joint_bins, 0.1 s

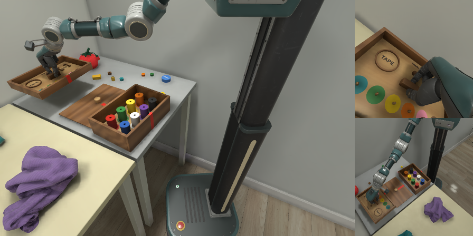R joints 36 17 -7 51 1 -53 29, 686 -340 119, 0 0 -100, 88 -47 0, 3, tips 15 33 124, 16 58 125, 6 45 63, -10 43 56, -22 41 51. Torso joints 889. Base. Camera 199 453 550, -7 -74 -67, -100 7 3

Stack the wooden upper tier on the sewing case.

128 128 129 129 128 127 127 1 128 128 128 128 128 128 128 128 128 128 128 128 128 128 128 128 128 128 128
